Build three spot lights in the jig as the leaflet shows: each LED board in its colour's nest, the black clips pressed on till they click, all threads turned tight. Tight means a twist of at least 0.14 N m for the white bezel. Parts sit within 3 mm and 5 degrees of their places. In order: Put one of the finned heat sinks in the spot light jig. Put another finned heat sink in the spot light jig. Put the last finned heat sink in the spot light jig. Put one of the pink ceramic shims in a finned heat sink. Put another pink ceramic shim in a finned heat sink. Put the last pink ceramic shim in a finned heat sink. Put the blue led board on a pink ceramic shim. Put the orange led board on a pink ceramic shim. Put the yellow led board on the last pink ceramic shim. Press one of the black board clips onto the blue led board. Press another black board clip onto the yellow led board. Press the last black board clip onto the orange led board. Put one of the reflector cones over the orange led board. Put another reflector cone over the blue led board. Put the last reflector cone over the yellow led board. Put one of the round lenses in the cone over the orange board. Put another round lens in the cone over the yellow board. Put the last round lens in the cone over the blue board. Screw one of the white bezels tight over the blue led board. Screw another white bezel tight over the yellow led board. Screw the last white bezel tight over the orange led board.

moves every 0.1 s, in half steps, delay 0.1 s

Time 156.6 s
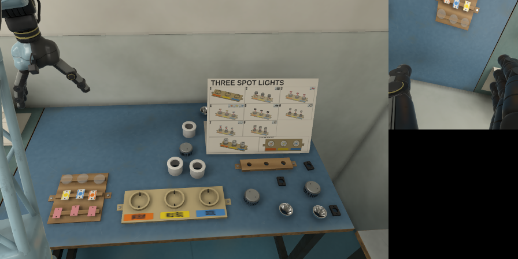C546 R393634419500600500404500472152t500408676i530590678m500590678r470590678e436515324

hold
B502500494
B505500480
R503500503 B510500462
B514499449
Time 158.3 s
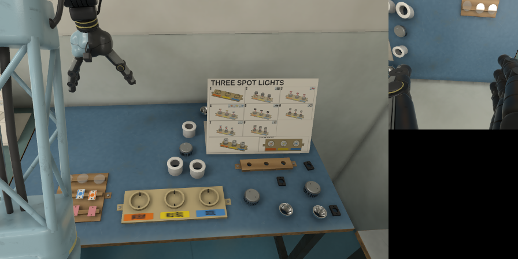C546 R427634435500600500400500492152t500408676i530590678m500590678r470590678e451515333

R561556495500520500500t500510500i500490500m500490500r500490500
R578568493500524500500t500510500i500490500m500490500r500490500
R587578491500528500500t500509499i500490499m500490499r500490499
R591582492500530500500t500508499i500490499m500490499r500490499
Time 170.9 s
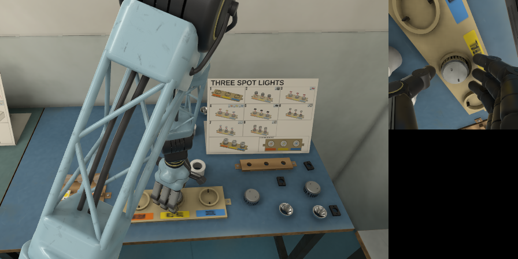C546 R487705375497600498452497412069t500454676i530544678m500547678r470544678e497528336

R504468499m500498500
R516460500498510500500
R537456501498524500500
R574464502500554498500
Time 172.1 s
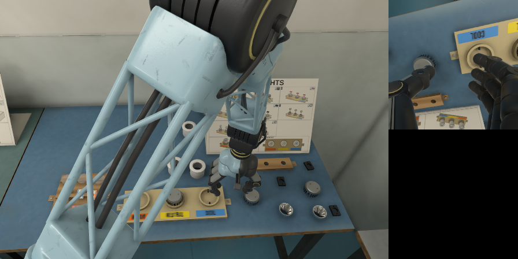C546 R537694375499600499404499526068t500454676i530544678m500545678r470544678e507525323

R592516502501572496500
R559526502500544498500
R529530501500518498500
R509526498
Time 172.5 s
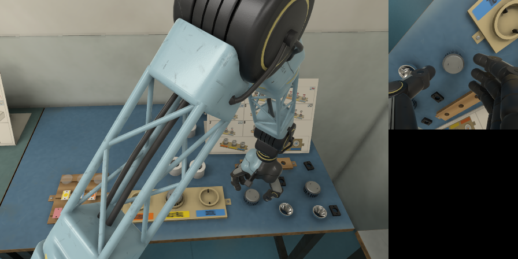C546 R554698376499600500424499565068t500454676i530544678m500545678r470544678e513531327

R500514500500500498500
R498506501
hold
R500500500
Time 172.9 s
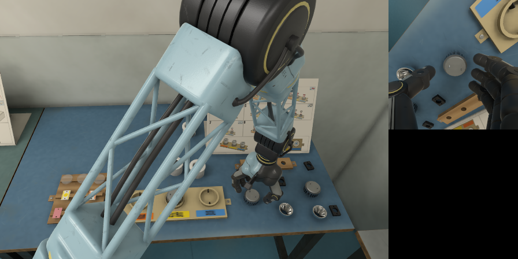C546 R554701376500600500425500566068t500454676i530544678m500545678r470544678e514533329

hold
R500500498
R498508500
R498518501
R498530501e505518520
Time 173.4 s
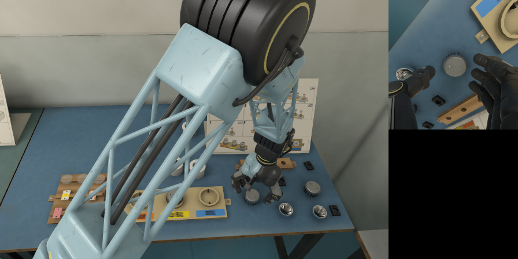C546 R554702376500600500424500566068t500454676i530544678m500545678r470544678e514534329

R500534500
R500530500
R500522500
hold
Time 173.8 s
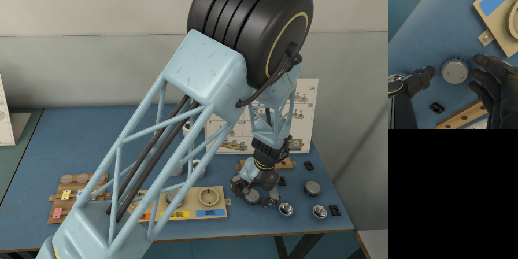C546 R554708376500600500425500566068t500454676i530544678m500545678r470544678e516538332

R500502500
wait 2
Rt500502500i500498500m500498500r500498500
Rt500505500i500495500m500495500r500495500
Rt500509500i500491500m500491500r500491500
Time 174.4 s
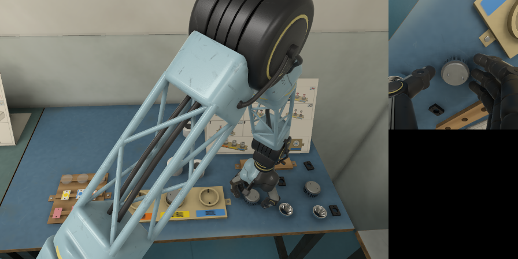C546 R554709376500600500424500566067t500454676i530544678m500545678r470544678e517539333

Rt500511500i500489500m500489500r500489500
Rt500511500i500489500m500489500r500489500
Rt500501499i500501499m500500499r500501499
Rt500503498i500502499m500500499r500502499
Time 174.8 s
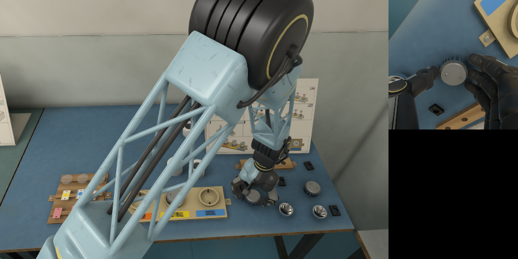C546 R554709376500600500424500565050t500463676i530533678m500536679r470533678e517538333

Rt500507497i500501499m500497498r500501499
Rt500508498
Rt500510498i500495499m500491498r500495499
Ri500495500m500490499r500495500
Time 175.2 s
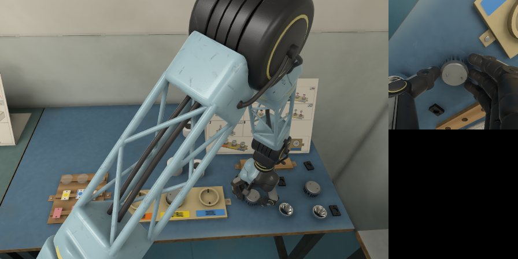C546 R554709376500600500424500566050t500465675i530534677m500538678r470534677e517539333

Rm500489499
Ri500497500m500488499r500497500
R500498500t500509499m500487498r500497500
R500488500i500498500
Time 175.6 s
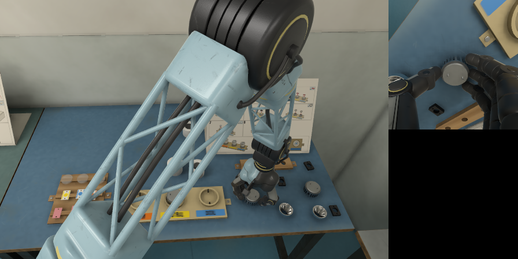C546 R554709376500600500424500565048t500466675i530529677m500538678r470529677e517538333

R496478499500498500500i500498500
R479468501500486500500t500510498i500498500m500486498r500498500
R459468500500468500500
R434474500500448502500
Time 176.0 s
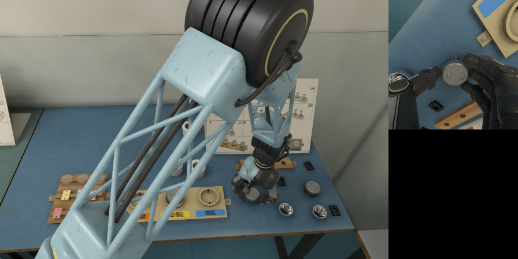C546 R553705376500600500422500563048t500467676i530527677m500539679r470527677e515536331

R416480500500434502500i500498500m500484497r500499500
R407484500500428502500
R407486500500428502500
R416490500500434502500
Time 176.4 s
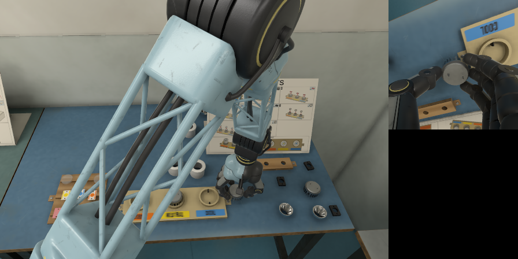C546 R537701376499600500403499524048t500467676i530526677m500539679r470526677e510530327

R426494500499442504500
R440496500499454504500
R455498499500466502500
R471502499501478502500
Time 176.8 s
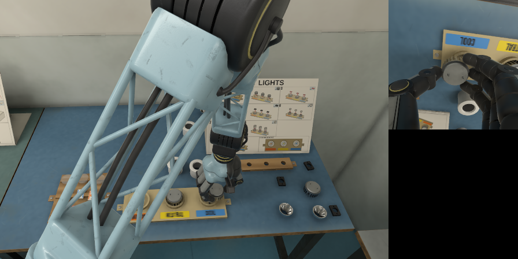C546 R521699376498600499402498482048t500467676i530525677m500539679r470526677e507527326

R481506501501488502500
R494508500
R496508501
hold
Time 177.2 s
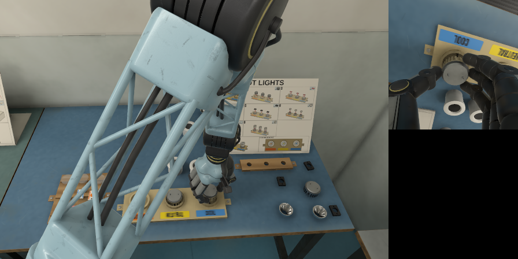C546 R517700376497600499404497471048t500467676i530525677m500539679r470526677e507527326

R500502500
hold
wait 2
R500502498
R502506500500502500500
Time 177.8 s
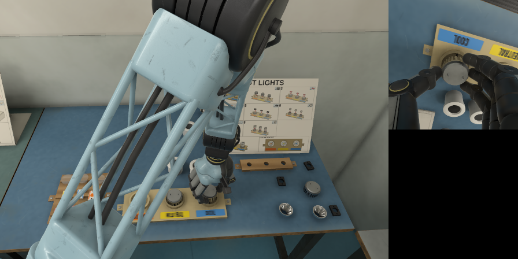C546 R517701376497600499404497471048t500467676i530525677m500539679r470526677e507527327

R502508500502504500500
R502508500t500509498i500501500
R500506498
R500506500
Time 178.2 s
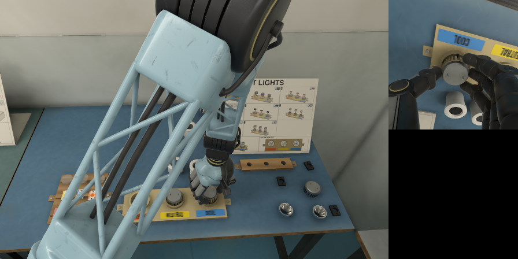C546 R517703376497600500404497473048t500467676i530525677m500539679r470526677e508528328

R500506502
R500508500
R500508500
R500510500
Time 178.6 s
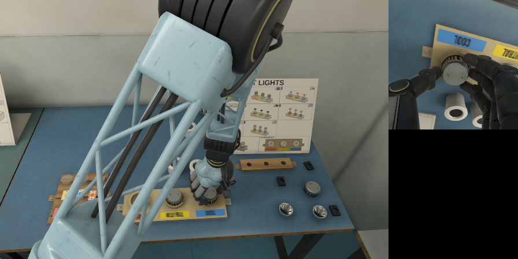C546 R517704376497600500404497473048t500467676i530526677m500539679r470526677e509530329

R500510500
R500510500
R500508500m500486497
R500506500m500484497
